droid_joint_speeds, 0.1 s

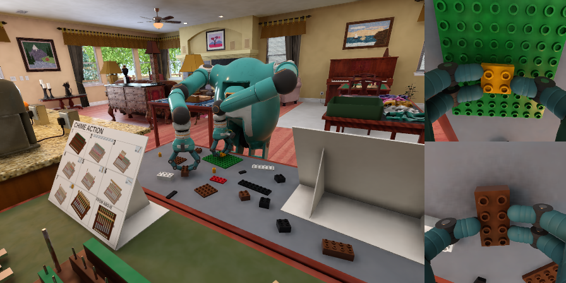R joints 85 16 -72 44 79 -81 -79, 572 -22 25, 0 0 -100, -56 83 0, 25, tips 0 -23 129, 12 19 131, -12 19 131. L joints 91 36 -95 108 -98 69 76, 358 37 22, -2 1 -100, 96 -27 -2, 25, tips 0 23 129, 12 -19 131, -12 -19 130. Torso joints 481. Base. Camera 1206 507 436, -80 -49 -33, -51 86 -4

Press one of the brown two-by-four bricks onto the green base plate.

[0.00, 0.00, 0.00, 0.00, 0.00, 0.00, 0.00, 0.92, 0.000, 0.017, -0.007, 0.000, -0.009, 0.001, 0.000, -0.009, 0.001, 0.00, 0.00, 0.00, 0.00, 0.00, 0.00, 0.00, 0.92, 0.000, 0.000, 0.000, 0.000, 0.000, 0.000, 0.000, 0.000, 0.000, 0.000, 0.000, 0.000, 0.00]
